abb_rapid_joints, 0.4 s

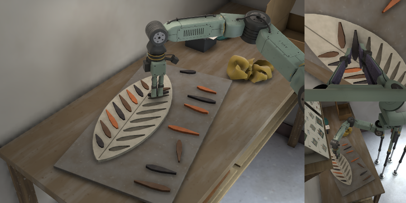R joints 27 103 -92 85 103 -90 -1, 778 154 57, 0 0 -100, -85 53 0, 18. Torso joints 618. Base. Camera -6 1050 917, 53 -59 -61, -74 -67 1
MoveAbsJ [27.3,103.1,-91.6,84.7,103.2,-89.8,-0.7], vmax, fine, tool0;
g_MoveTo 18.4;
Set_torso [618.1];
Set_base [0.0,0.0,0.0];

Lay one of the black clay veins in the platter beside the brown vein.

MoveAbsJ [27.3,102.7,-91.8,84.9,102.8,-89.5,-0.6], vmax, fine, tool0;
g_MoveTo 13.5;
Set_base [-0.1,-0.1,0.0];
